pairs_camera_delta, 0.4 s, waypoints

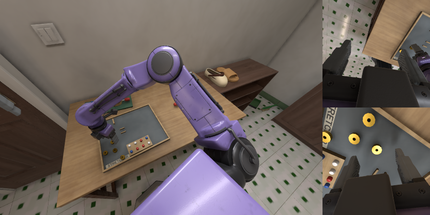R -271 162 567, 1 66 75, -93 -27 24, 72. L -533 36 342, 0 66 75, 78 -47 42, 94. Base. Head -39 49. Camera 598, 0 -66 -75

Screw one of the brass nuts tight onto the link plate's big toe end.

R: position x=-1 y=+5 z=+6 rotation rx=+0.1 ry=-0.7 rz=-0.1 | L: position x=+0 y=+0 z=+0 | base forward=+0 left=+0 turn_left=+0.0 | head pan=+0.1 tilt=+0.0
